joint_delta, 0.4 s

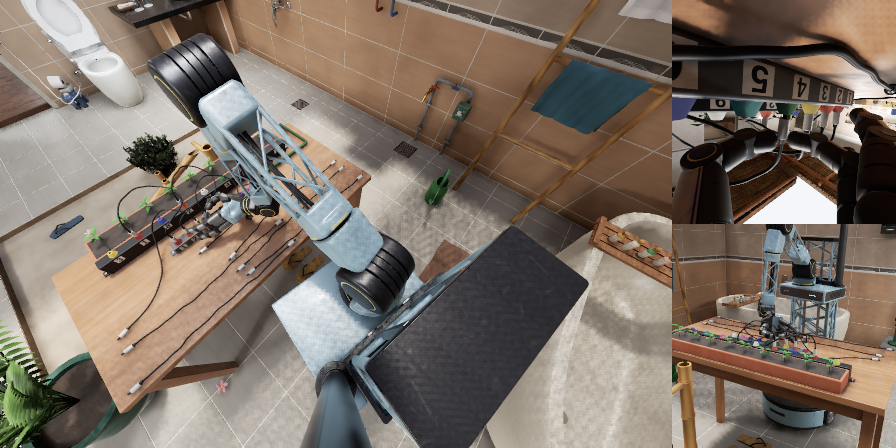R joints -14 53 -6 127 -42 -80 -89, 688 281 78, 60 77 -23, -79 61 -4, 11, tips 0 -20 157, 30 95 177, 0 14 161, -30 95 176. Torso joints 496. Base. Camera -8 163 829, 39 -30 -87, -61 -79 0

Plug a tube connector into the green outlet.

R503492503501497507520512t500496501i500526484m500507499r500524485 B500500500
